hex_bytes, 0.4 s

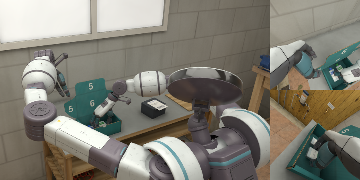R -139 932 1391, -4 99 14, -84 5 -54, 42, tips 22 22 153, 30 84 155, 6 85 153. L -338 731 1390, 48 87 -12, 42 -35 -84, 55, tips 21 -21 153, 30 -95 155, 6 -96 155. Base. Camera 1784, 2 45 89, 100 -5 0

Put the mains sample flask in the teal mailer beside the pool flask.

7F57FF7C8800800800A048067AF8077FD8358077FE81E800800800800800800800893800800800800800800800800800800800800
